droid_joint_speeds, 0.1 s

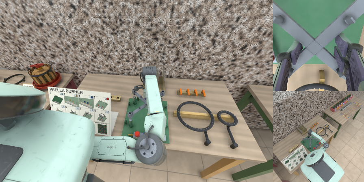R joints 98 106 -77 106 -70 97 -80, 569 -306 152, 1 0 -100, 100 3 1, 58. Torso joints 612. Base. Camera 62 -330 785, 68 13 -72, 15 -99 -3

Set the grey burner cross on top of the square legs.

[0.03, -0.10, -0.11, 0.13, -0.12, -0.10, 0.05, 0.59, 0.000, 0.000, 0.000, 0.00]
